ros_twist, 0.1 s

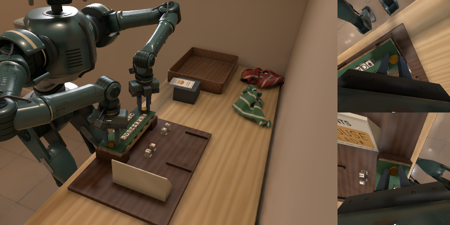R 354 -192 93, 0 0 -100, -90 -43 0, 25. L 355 48 94, 0 0 -100, 70 72 0, 24. Base. Camera 781 -811 715, -29 78 -55, 92 38 6

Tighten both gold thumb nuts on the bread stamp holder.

right_twist: {linear: {x: 0.003, y: 0.001, z: -0.001}, angular: {x: 0.01, y: 0.01, z: -1.47}}
right_gripper: {position: 0.035}
left_twist: {linear: {x: 0.000, y: 0.000, z: 0.000}, angular: {x: 0.00, y: 0.00, z: -1.42}}
left_gripper: {position: 0.034}
cmd_vel: {linear: {x: 0.000, y: 0.000}, angular: {z: 0.00}}
